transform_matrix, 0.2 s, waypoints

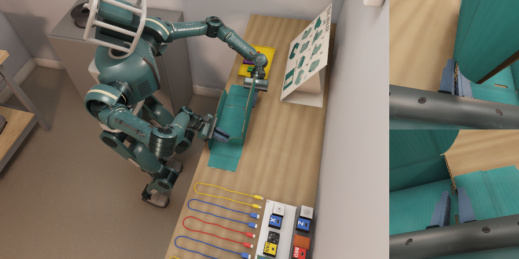R 481 -80 43, 85 4 -53, 4 -100 -1, 14. L 544 134 38, 4 -85 -53, -100 -5 0, 3. Base. Camera 703 -815 1198, -26 52 -81, 94 33 -9
right matrix: 0.529 0.044 0.847 0.481 0.018 -0.999 0.040 -0.080 0.848 -0.006 -0.529 0.043; gripper: 0.014
left matrix: 0.027 -0.999 0.038 0.544 -0.529 -0.047 -0.847 0.134 0.848 0.003 -0.530 0.038; gripper: 0.003
base: 0.000 0.000 0.000

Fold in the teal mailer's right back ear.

right matrix: 0.526 0.058 0.848 0.493 0.035 -0.998 0.046 -0.079 0.850 0.005 -0.527 0.044; gripper: 0.000
left matrix: 0.025 -0.999 0.036 0.544 -0.530 -0.043 -0.847 0.133 0.848 0.002 -0.530 0.037; gripper: 0.000
